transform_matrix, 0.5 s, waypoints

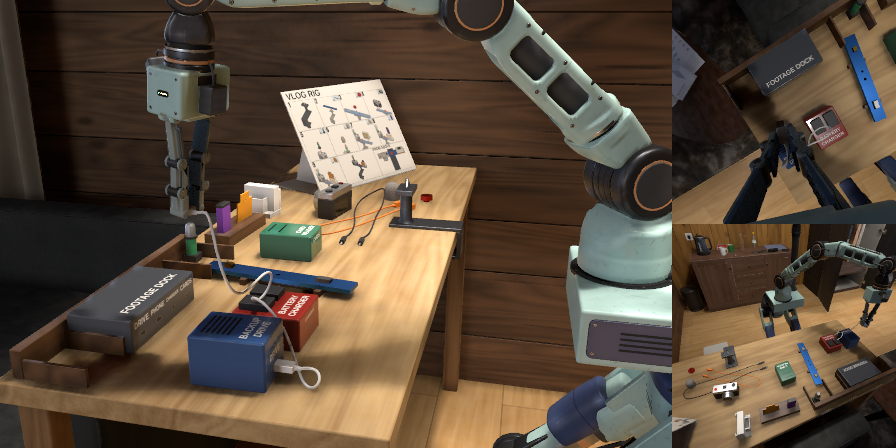R 631 219 244, 11 -4 -99, -29 -96 1, 17. Base. Camera 201 1081 506, 24 -92 -30, -97 -25 -1
matrix: 0.951 -0.289 0.111 0.631 -0.285 -0.957 -0.044 0.219 0.119 0.010 -0.993 0.244; gripper: 0.017
base: 0.000 0.000 0.000

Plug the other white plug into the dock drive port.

matrix: 0.990 -0.052 0.128 0.676 -0.050 -0.999 -0.014 0.204 0.128 0.008 -0.992 0.098; gripper: 0.009
